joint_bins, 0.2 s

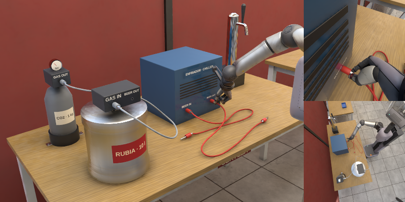R joints 100 29 41 77 79 45 -10, 621 -188 64, 52 38 -76, -8 -87 -49, 0, tips 11 37 103, 13 51 107, 6 38 53, -8 35 47. Torso joints 762. Base. Camera -375 964 749, 72 -56 -41, -62 -78 -4

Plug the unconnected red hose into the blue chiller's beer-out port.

133 133 124 142 119 128 139 0 126 121 135 126 134 135 128 128 129 128 129 129 128 128 128 128
